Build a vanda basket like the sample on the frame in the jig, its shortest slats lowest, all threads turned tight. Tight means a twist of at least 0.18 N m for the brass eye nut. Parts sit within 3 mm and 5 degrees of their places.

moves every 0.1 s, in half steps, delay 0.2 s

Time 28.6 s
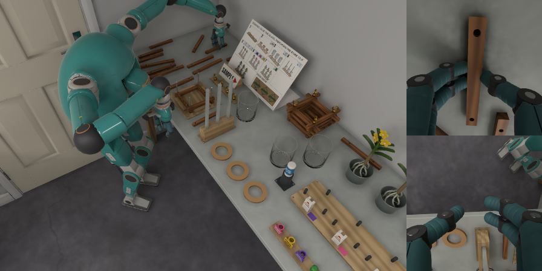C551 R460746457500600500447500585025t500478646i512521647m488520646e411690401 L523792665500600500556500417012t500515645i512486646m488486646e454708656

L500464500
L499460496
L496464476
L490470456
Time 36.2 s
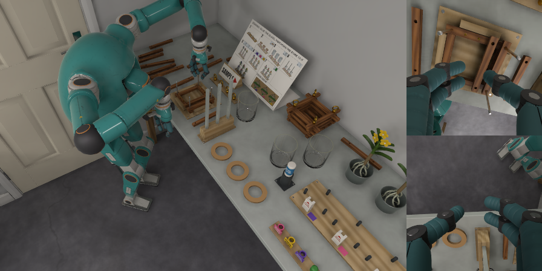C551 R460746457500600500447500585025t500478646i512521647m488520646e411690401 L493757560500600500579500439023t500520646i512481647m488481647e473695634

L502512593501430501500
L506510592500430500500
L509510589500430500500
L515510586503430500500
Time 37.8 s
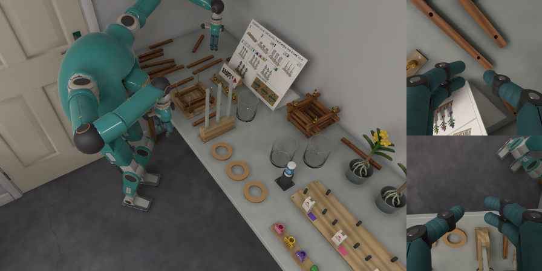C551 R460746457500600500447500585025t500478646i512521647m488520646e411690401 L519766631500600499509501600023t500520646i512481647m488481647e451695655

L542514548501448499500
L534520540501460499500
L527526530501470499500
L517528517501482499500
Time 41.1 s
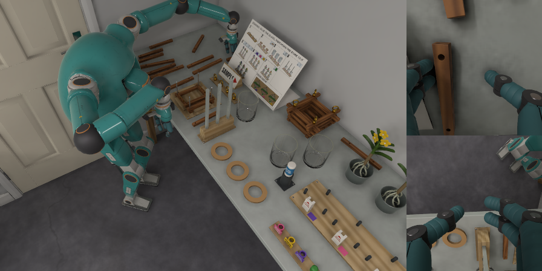C551 R460746457500600500447500585025t500478646i512521647m488520646e411690401 L540792647500600500457500590065t500522645i512440647m488440647e469713643

Li500520502m500520502
Li500520501m500520501
Li500520499m500520499
Li500520498m500520498
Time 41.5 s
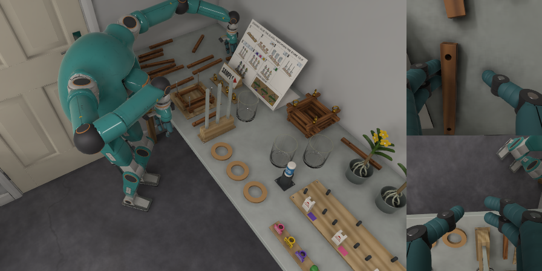C551 R460746457500600500447500585025t500478646i512521647m488520646e411690401 L540792647500600500457500590045t500518645i512456648m488456648e469713643

Li500519497m500519497
Li500515498m500518496
Li500512499m500514498
Li500506501m500509501
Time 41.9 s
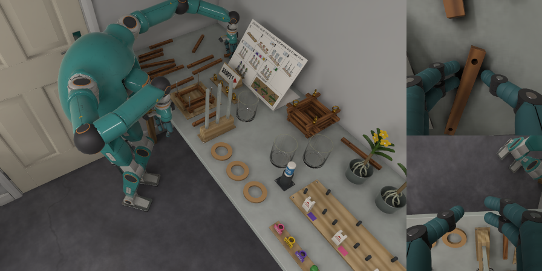C551 R460746457500600500447500585025t500478646i512521647m488520646e411690401 L540792647500600500457500590022t500517646i512478646m488478645e469713643

Li500502501m500508502
Lm500508502
hold
Lt500497499m500503500
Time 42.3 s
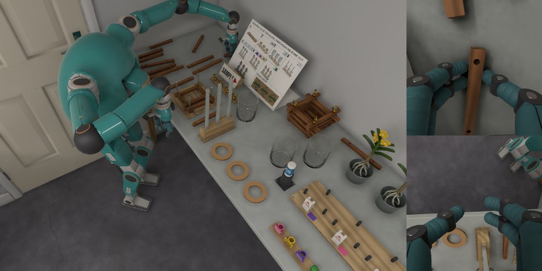C551 R460746457500600500447500585025t500478646i512521647m488520646e411690401 L540792647500600500457500590016t500518646i512484647m488486648e469713643

L500504500t500496498m500500497
L500506500t500494498m500493498
L500506500
hold
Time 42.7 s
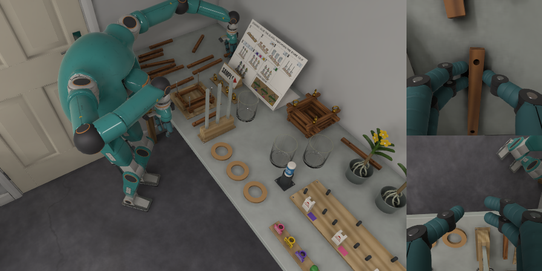C551 R460746457500600500447500585025t500478646i512521647m488520646e411690401 L540792647500600500457500590016t500517645i512484647m488485646e469713643

Lt500502501m500501500
Lt500504502m500504501
Lt500505502m500506501
Lt500499500m500503500
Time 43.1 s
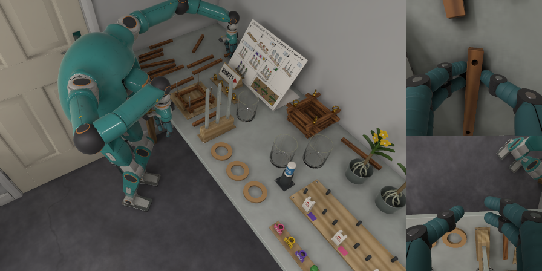C551 R460746457500600500447500585025t500478646i512521647m488520646e411690401 L540792647500600500457500590017t500517646i512484646m488482647e469714643

Lt500499499m500506499
L497504503t500497499i500501500m500502499
L499502501t500488495i500508497m500509496
Lt500478490i500516494m500516493
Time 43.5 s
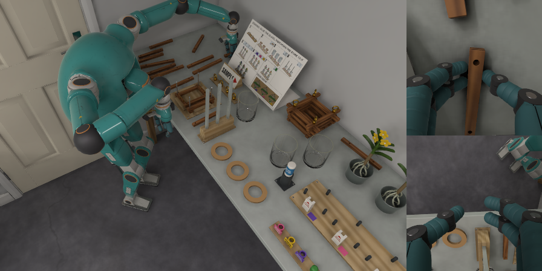C551 R460746457500600500447500585025t500478646i512521647m488520646e411690401 L540792647500600500457500590016t500518646i512484647m488485647e469713643

Lt500473486i500520491m500522490
hold
hold
hold
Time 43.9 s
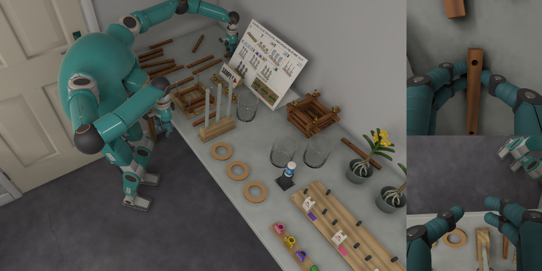C551 R460746457500600500447500585025t500478646i512521647m488520646e411690401 L540792647500600500457500590012t500515645i512486646m488486646e469713643

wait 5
L500498500
L500488500
L500472500
L500444500
L500418500
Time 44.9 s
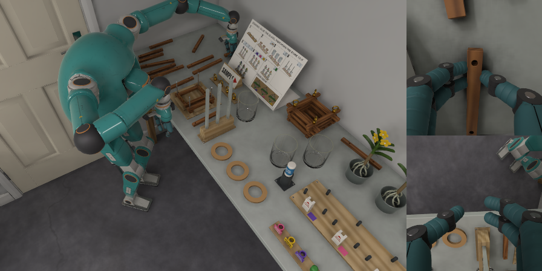C551 R460746457500600500447500585025t500478646i512521647m488520646e411690401 L540789647500600500457500590012t500515645i512486646m488486646e468712644

L501398501
L500386497
L494382491
L485386484e484446504
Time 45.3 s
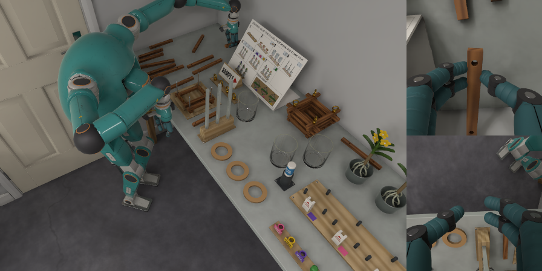C551 R460746457500600500447500585025t500478646i512521647m488520646e411690401 L540768647500600500457500590012t500515645i512486646m488486646e466703645

L463406463
L442428442
L428460427
L420490419t500476488i500520491
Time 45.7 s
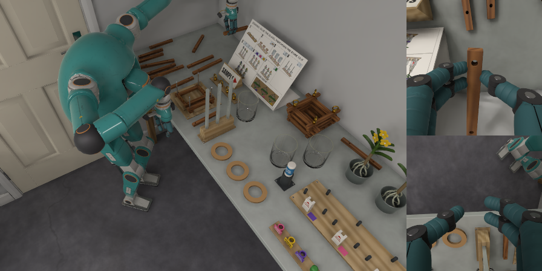C551 R460746457500600500447500585025t500478646i512521647m488520646e411690401 L532748639500600500457500590012t500515645i512486646m488486646e459693649

L419508415499506501500
R500500500 L423512413499516501500
L433514417499528501500
L444514423499542501500
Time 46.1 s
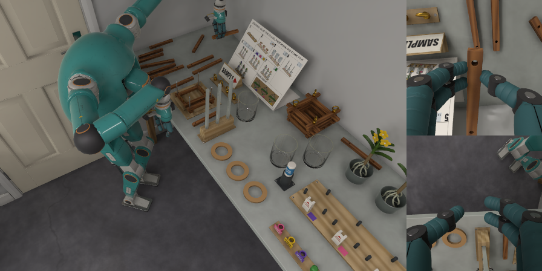C551 R460746457500600500447500585025t500478646i512521647m488520646e411690401 L515747622500600501462499592012t500515645i512486646m488486646e449690655

L455514429497554503500
L465512433497564503500
L475510440499568501500
L481508446499570501500
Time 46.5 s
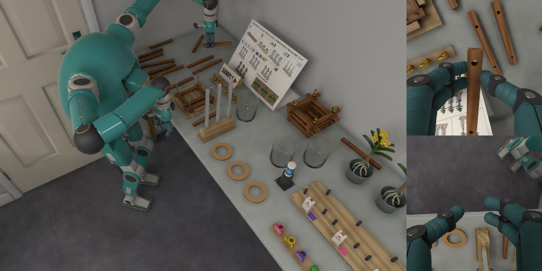C551 R460746457500600500447500585025t500478646i512521647m488520646e411690401 L504750606500600500500500600012t500515645i512486646m488486646e449690655

L488506450499572501500e521498487
L493506456499572501500e521494485
L495504460499570501500
L497504463497570500500
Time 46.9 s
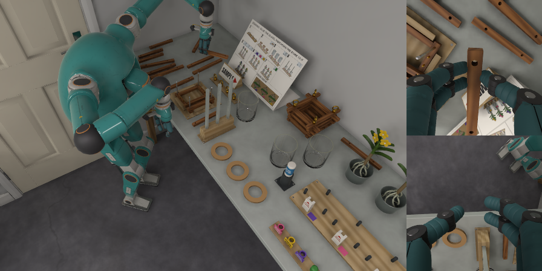C551 R460746457500600500447500585025t500478646i512521647m488520646e411690401 L501751596500600500551500586012t500515645i512486646m488486646e453690652

L499506465500572500500
L499504465500572500500
L499504465500572500500
L499504465500570500500
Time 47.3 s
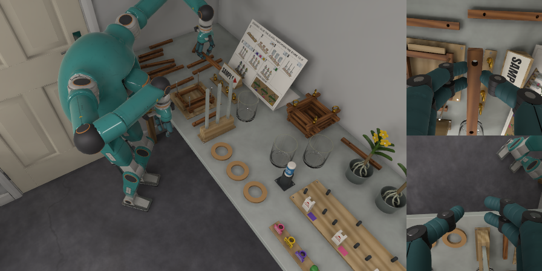C551 R460746457500600500447500585025t500478646i512521647m488520646e411690401 L501752588500600500588500548012t500515645i512486646m488486646e458691649

L499504465500570500500
L499506465497572500500
L499504465497572500500e520502480
L499504465500572500500e523500478
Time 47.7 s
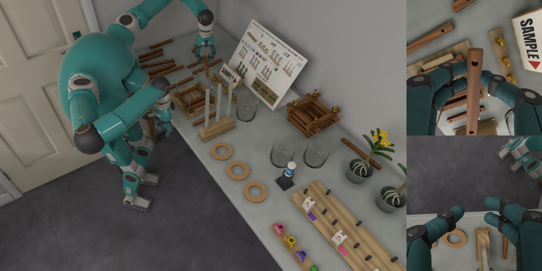C551 R460746457500600500447500585025t500478646i512521647m488520646e411690401 L500753580500600500600500496012t500515645i512486646m488486646e464693645

L499504465500572500500
L499506465500572500500i500521490
L499502465499570499500
L499504465500572500500
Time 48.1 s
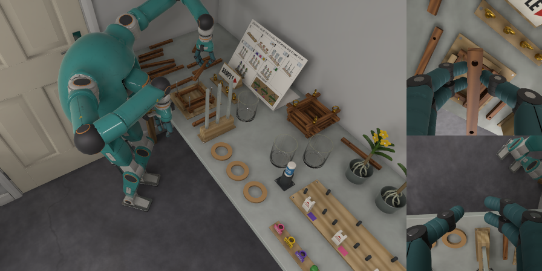C551 R460746457500600500447500585025t500478646i512521647m488520646e411690401 L500754573500600500583500445012t500515645i512486646m488486646e469694640

L499504465500572500500
L499504465500572500500
L499506465500570500500e520502472
L497506466499568501500
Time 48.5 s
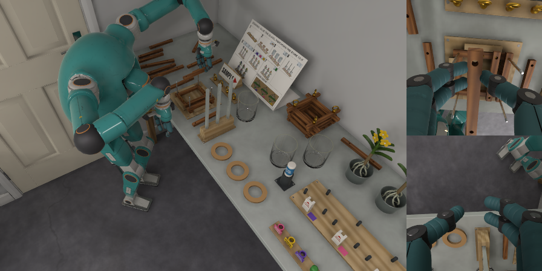C551 R460746457500600500447500585025t500478646i512521647m488520646e411690401 L500755565500600500543500410012t500515645i512486646m488486646e474696635

L497502469499562501500
L499504473500554500500
L500502480500544500500
L499502484500534500500
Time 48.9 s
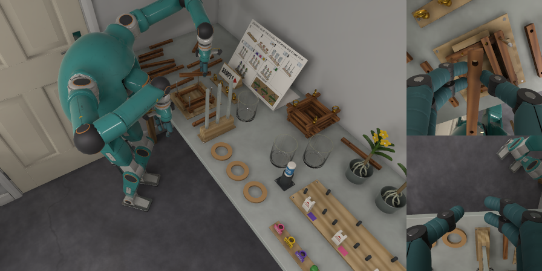C551 R460746457500600500447500585025t500478646i512521647m488520646e411690401 L499756558500600500498500400012t500515645i512486646m488486646e477697629

L500502489500524500500
L500502492500514500500
hold
hold
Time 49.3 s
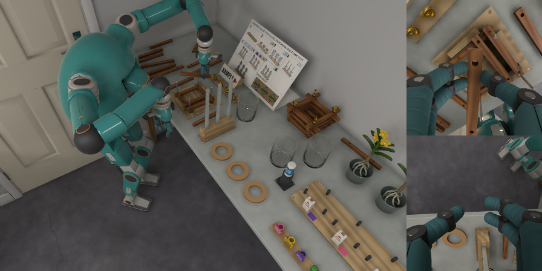C551 R460746457500600500447500585025t500478646i512521647m488520646e411690401 L499756555500600500478500402012t500515645i512486646m488486646e479698627

hold
B501499502
B502496506
B503492512
B505487519
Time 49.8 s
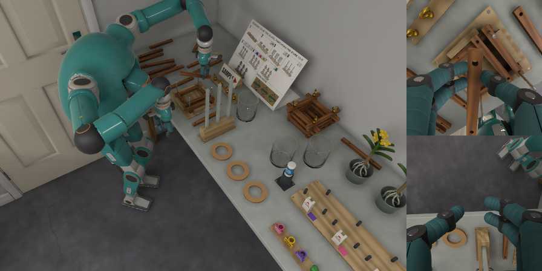C551 R461746458500600500447500585025t500478646i512521647m488520646e412690400 L499756556500600500479500402012t500515645i512486646m488486646e478698627

L500498497500502500500 B508483525
B510480531
L501500499 B512477537
B513473542
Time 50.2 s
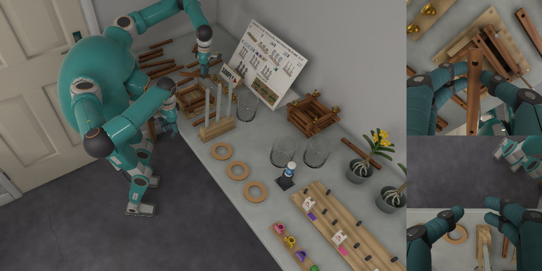C551 R467746455500600500441500581025t500478646i512521647m488520646e423690395 L499756556500600500485500401012t500515645i512486646m488486646e473698626

B514470546
B516468550
B517467553
B518465555
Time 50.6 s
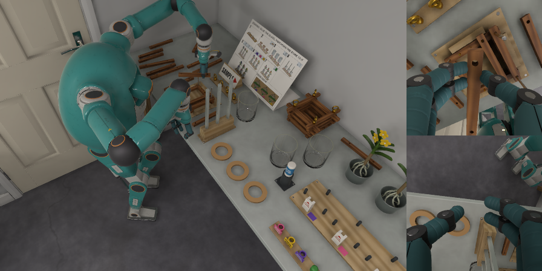C551 R481746454500600500430500572025t500478646i512521647m488520646e445690388 L498756558500600500499500400012t500515645i512486646m488486646e463698623

B519464557
B519463558
B519463558
B518463558
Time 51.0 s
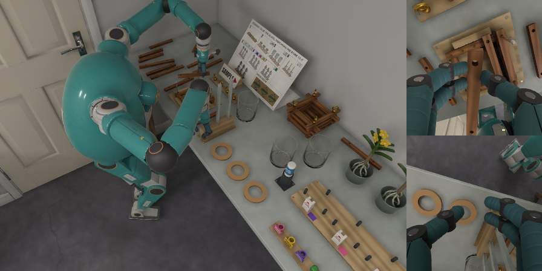C551 R498746454500600500419500559025t500478646i512521647m488520646e474690383 L497756560500600500516500401012t500515645i512486646m488486646e451698618

B518464557
Lt500477489 B518465555
B517467552
B515469549
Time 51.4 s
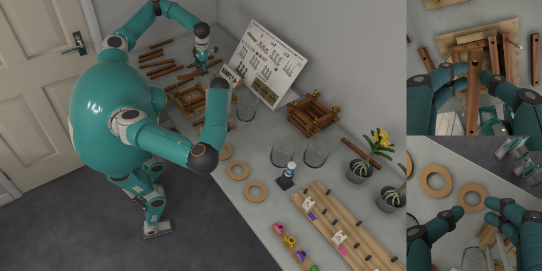C551 R515746457500600500410500544025t500478646i512521647m488520646e504690383 L496756561500600500533500405012t500515645i512486646m488486646e440698611

B514472545
B513475540
B511478535
B509481529
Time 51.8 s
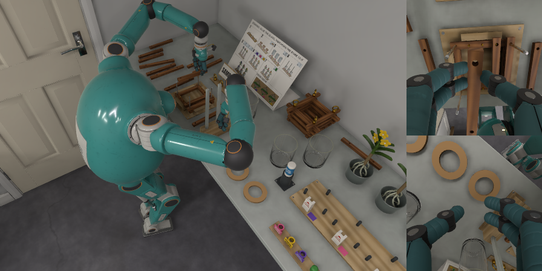C551 R528746462500600500405500531025t500478646i512521647m488520646e527690387 L495756562500600500545500411012t500515645i512486646m488486646e433698604

B507485523
B505489517
B503493511
hold
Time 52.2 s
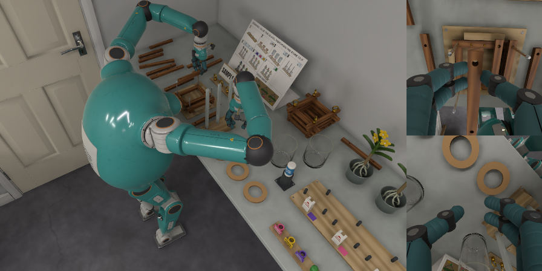C551 R535746465500600500403500524025t500478646i512521647m488520646e539690391 L494756563500600500552500414012t500515645i512486646m488486646e429698600

hold
hold
L503506492
L509516480
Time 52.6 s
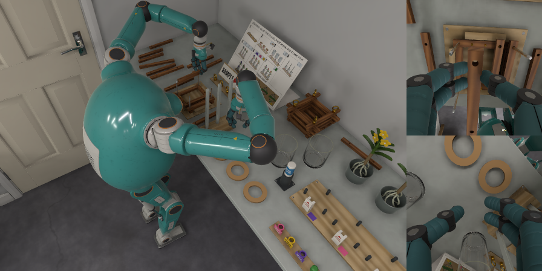C551 R535746466500600500403500523025t500478646i512521647m488520646e540690391 L494756563500600500553500415012t500515645i512486646m488486646e429698599

L513530473500502500500
L512542472
L507558482
L503570494
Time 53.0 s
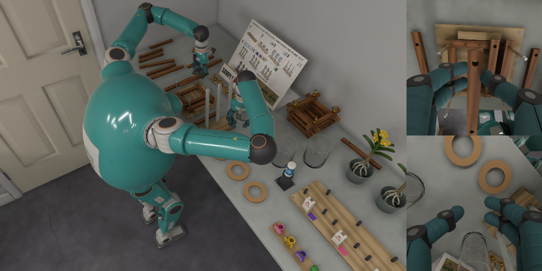C551 R535746466500600500403500523025t500478646i512521647m488520646e540690391 L496762558500600500552500414012t500515645i512486646m488486646e433701598

L500574500
L500570500
L500554500
L499536499
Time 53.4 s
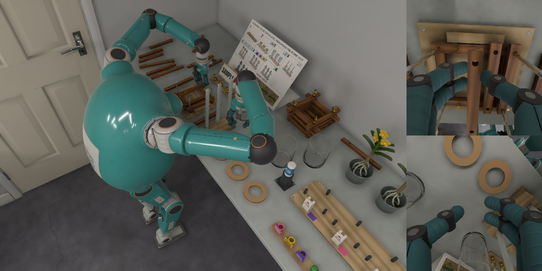C551 R535746466500600500403500523025t500478646i512521647m488520646e540690391 L496778557500600500552500415012t500515645i512486646m488486646e435709599

L500518500
L500508500
L500508500
L500510500
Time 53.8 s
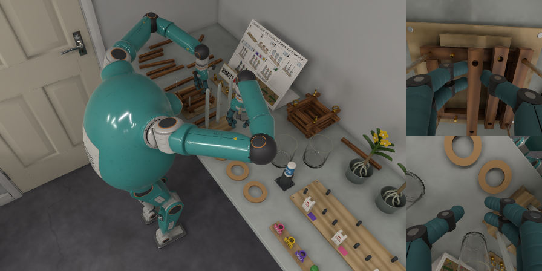C551 R535746466500600500403500523025t500478646i512521647m488520646e540690391 L496783557500600500552500414012t500515645i512486646m488486646e436712598

L500512500
L500512500
L500512500
L500510500
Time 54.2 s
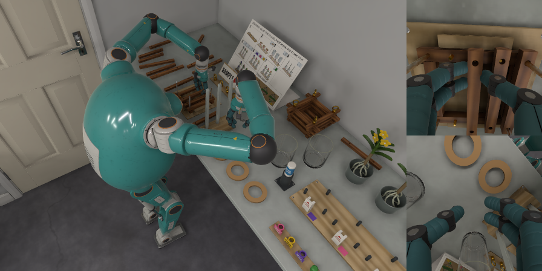C551 R535746466500600500403500523025t500478646i512521647m488520646e540690391 L496785557500600500552500414012t500515645i512486646m488486646e436713598

Li500521489
hold
hold
Lt500488495i500511495m500511496
Lt500499500i500500501m500501500
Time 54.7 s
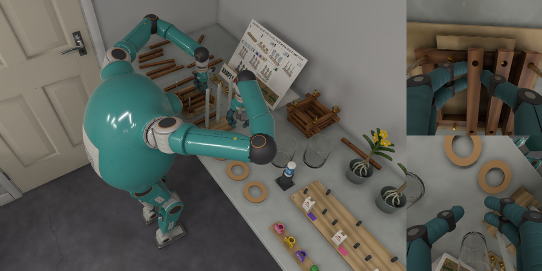C551 R535746466500600500403500523025t500478646i512521647m488520646e540690391 L496786557500600500552499415012t500515645i512486645m488486646e436714598

Lt500502500i500499500m500499500
Lt500503500i500498500m500498500
Lt500504500i500498499m500498499
hold
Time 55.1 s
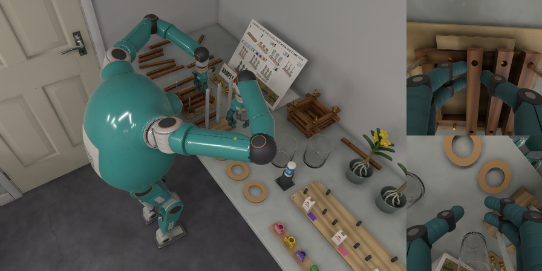C551 R535746466500600500403500523025t500478646i512521647m488520646e540690391 L496786557500600499552499415014t500515644i512483646m488484647e436714598

Lt500505501
hold
L500502500t500506502i500501500
L499500501t500506502
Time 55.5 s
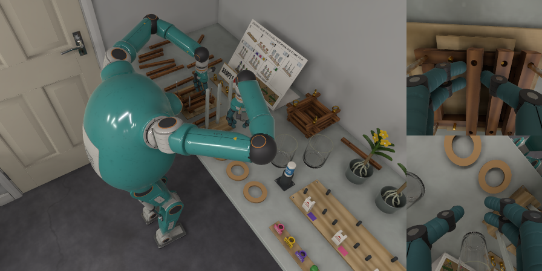C551 R535746466500600500403500523025t500478646i512521647m488520646e540690391 L496786557500600499552499415016t500516643i512482645m488483646e436714598

L499500501t500507502
Lt500506502
L500494500t500506502
L500484500
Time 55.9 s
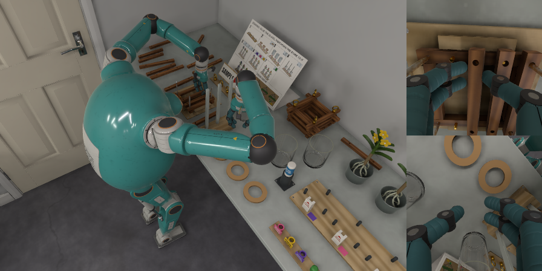C551 R535746466500600500403500523025t500478646i512521647m488520646e540690391 L496786558500600500552499415018t500518644i512483645m488483646e435714599

L500464497e500474500
L501438499
L503416497t500498500i500499501m500499501
L501402493i500498501m500498501
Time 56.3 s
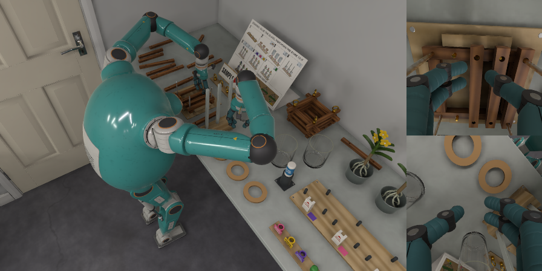C551 R535746466500600500403500523025t500478646i512521647m488520646e540690391 L496778558500600500552500415023t500523646i512483645m488483646e435709599

L506406472
L515424441500498500500
L523452415500496500500i500499500
L528476400501496501500e577480458
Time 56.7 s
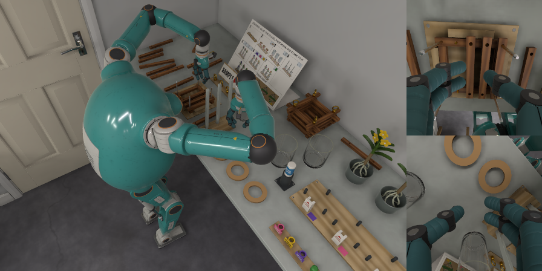C551 R535746466500600500403500523025t500478646i512521647m488520646e540690391 L498759551501600500552500415022t500521646i512482646m488481647e438700596

L526504396500496503500
L525528397500496500500
L520558415499496499500
L515584441499496499500
